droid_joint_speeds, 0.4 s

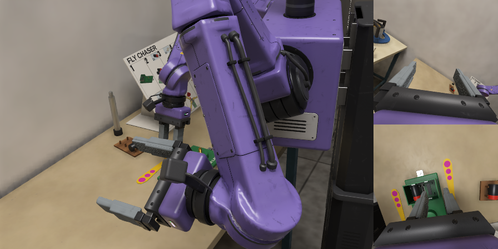R joints 106 22 59 117 72 54 7, 390 17 90, 8 26 -96, 95 -30 0, 39. L joints 158 19 -93 137 143 -148 106, 250 484 349, 97 -22 -7, -17 -89 43, 94. Torso joints 730. Base. Camera -2 872 670, 32 -82 -48, -94 -32 -8

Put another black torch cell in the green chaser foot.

[-0.15, 0.25, 0.00, -0.57, 0.38, -0.06, -0.75, 0.54, 0.00, 0.00, 0.00, 0.00, 0.00, 0.00, 0.00, 0.00, 0.000, 0.000, 0.000, 0.000]
